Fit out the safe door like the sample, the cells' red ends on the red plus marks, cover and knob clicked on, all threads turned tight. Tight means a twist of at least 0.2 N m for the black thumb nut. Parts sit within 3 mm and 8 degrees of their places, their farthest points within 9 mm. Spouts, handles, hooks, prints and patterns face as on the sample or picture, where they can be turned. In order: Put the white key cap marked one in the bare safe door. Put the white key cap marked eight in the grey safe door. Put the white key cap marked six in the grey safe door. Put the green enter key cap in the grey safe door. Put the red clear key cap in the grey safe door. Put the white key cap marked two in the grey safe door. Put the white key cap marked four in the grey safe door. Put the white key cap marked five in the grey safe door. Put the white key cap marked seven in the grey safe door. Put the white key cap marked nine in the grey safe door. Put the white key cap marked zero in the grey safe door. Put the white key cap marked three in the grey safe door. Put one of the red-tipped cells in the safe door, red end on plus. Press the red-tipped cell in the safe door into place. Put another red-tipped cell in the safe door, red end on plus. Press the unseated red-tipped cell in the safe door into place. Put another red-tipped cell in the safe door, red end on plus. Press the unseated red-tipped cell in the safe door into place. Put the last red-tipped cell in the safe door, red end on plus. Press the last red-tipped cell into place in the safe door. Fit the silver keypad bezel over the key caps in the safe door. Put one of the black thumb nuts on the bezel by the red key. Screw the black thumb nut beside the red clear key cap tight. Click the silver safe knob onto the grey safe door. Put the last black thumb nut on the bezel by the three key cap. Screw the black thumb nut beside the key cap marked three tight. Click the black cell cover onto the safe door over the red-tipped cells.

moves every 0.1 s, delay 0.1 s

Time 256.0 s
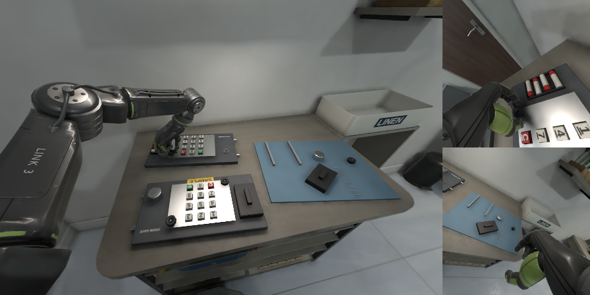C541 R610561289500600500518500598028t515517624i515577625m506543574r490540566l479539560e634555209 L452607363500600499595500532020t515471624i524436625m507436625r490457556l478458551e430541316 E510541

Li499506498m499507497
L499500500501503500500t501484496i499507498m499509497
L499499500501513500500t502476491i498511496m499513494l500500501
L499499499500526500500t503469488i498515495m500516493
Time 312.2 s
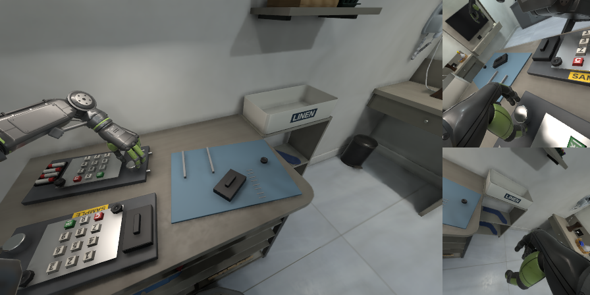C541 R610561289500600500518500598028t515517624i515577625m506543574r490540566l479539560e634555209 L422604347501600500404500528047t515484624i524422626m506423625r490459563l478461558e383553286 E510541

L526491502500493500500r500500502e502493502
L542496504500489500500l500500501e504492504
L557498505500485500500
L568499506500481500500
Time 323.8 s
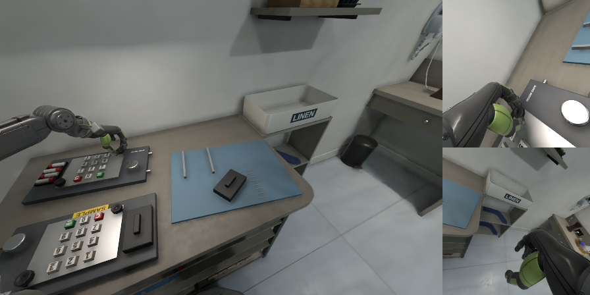C541 R610561289500600500518500598028t515517624i515577625m506543574r490540566l479539560e634555209 L402607365501600500466500406019t515471624i524436625m507436625r490457556l478458551e375554270 E510541

Re499500500 L500498499500543500500t501478493e512504526
L501499499500546500500i497513496
L501499499500548500500
L500499499500549500500
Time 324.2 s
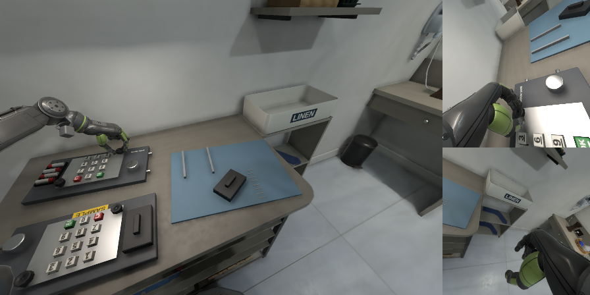C541 R610561289500600500518500598028t515517624i515577625m506543574r490540566l479539560e634555209 L402607365501600500417500444019t515471624i524436625m506437625r490457556l478458551e379555280 E510541

L500499500500545500500
L500499499500538500500
L500498499500525500500
L500498499500511501500
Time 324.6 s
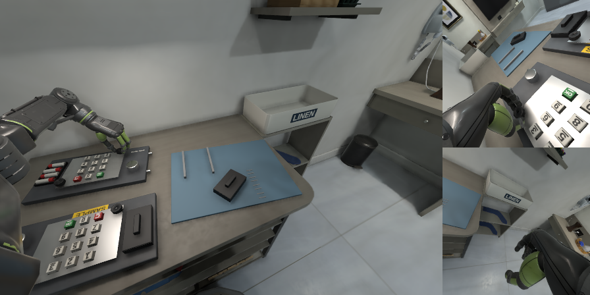C541 R610561289500600500518500598028t515517624i515577625m506543574r490540566l479539560e634555209 L402607365502600500400502505019t515471624i523436625m506437625r490457556l478458551e395557300 E510541

L499498499500503501500
Lt501478493i499511496m500509496
Lt501481494i499510497m500508497
Lt501484495i499509497m500507497
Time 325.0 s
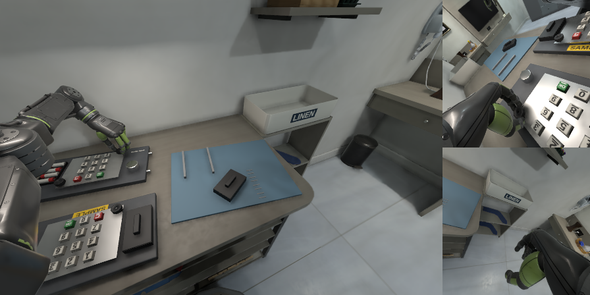C541 R610561289500600500518500598028t515517624i515577625m506543574r490540566l479539560e634555209 L402607365502600500401502515019t515471624i523437625m506438625r490457556l478458551e400557304 E510541

L500499499500498500500t500492498i499504499m500504499
L499499498500496500500t500501500i499500500m500501500
L499499499500490501500t500502500i500498500m500498500
L499499499500481501500t500504500i500496500m500496500
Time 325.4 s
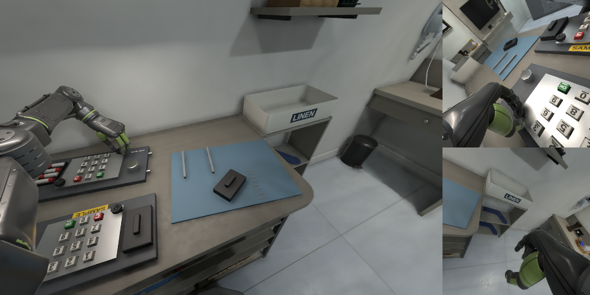C541 R610561289500600500518500598028t515517624i515577625m506543574r490540566l479539560e634555209 L402607365502600500401502513021t515473624i523436626m506437626r490457556l478458551e399557303 E510541

L499499499500470500500i500496500
L499499498501460500500t500502500
L500498498501454500500m500498500e464496452
L500498499501453499500r500501502l500501501
